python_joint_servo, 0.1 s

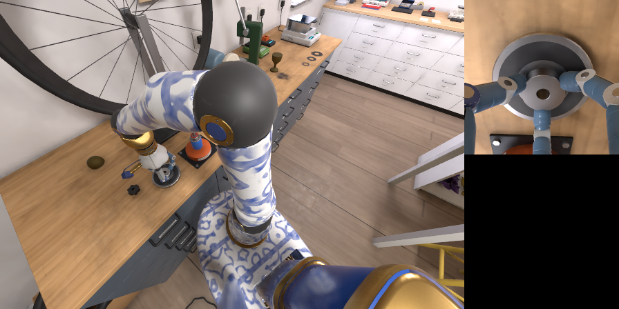R joints -10 5 18 120 -1 56 39, 371 164 31, 0 1 -100, 98 -18 -1, 34, tips 0 -24 146, 24 14 146, -20 12 146. Torso joints 441. Base. Camera -1 111 554, 47 -32 -83, -57 -82 0
arm.servo_j([-0.181, 0.085, 0.312, 2.086, -0.020, 0.975, 0.684])
arm.gripper.move(0.034)
arm.move_thumb(0.000, -0.024, 0.146)
arm.move_index(0.024, 0.014, 0.146)
arm.move_middle(-0.020, 0.012, 0.146)
torso.move(0.441)
base.move(0.000, 0.000, 0.000)

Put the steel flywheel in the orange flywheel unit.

arm.servo_j([-0.180, 0.071, 0.312, 2.067, -0.015, 1.006, 0.680])
arm.gripper.move(0.019)
arm.move_thumb(0.000, 0.007, 0.128)
arm.move_index(-0.014, -0.008, 0.119)
arm.move_middle(0.015, -0.009, 0.118)
